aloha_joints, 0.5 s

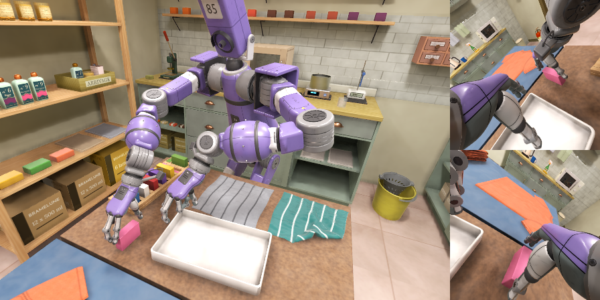R joints 100 -3 -104 50 58 -44 52, 631 105 863, 0 0 -100, 94 34 0, 96, tips 15 -10 124, 24 103 125, 7 104 125, -10 40 66. L joints 106 62 -102 118 43 -60 72, 502 219 936, 0 0 -100, -100 0 0, 92, tips 15 7 125, 24 -101 125, 7 -100 125, -10 -40 66. Torso joints 460. Base. Camera 818 714 1449, -63 -63 -46, -72 69 4
[1.858, 1.083, -1.775, 2.067, 0.752, -1.054, 1.254, 0.96, 0.015, 0.007, 0.125, 0.024, -0.101, 0.125, 0.007, -0.100, 0.125, -0.010, -0.040, 0.066, 1.737, -0.046, -1.819, 0.877, 1.020, -0.763, 0.905, 1.00, 0.015, -0.010, 0.124, 0.024, 0.103, 0.125, 0.007, 0.104, 0.125, -0.010, 0.040, 0.066, 0.460, 0.000, 0.000, 0.000]

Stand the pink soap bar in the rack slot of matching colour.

[1.857, 1.082, -1.776, 2.066, 0.751, -1.053, 1.255, 0.96, 0.015, 0.007, 0.125, 0.024, -0.101, 0.126, 0.007, -0.100, 0.125, -0.010, -0.040, 0.066, 1.673, -0.060, -1.755, 0.822, 0.962, -0.758, 0.862, 0.97, 0.015, -0.008, 0.124, 0.024, 0.101, 0.125, 0.007, 0.101, 0.125, -0.010, 0.040, 0.065, 0.461, 0.000, 0.000, 0.000]
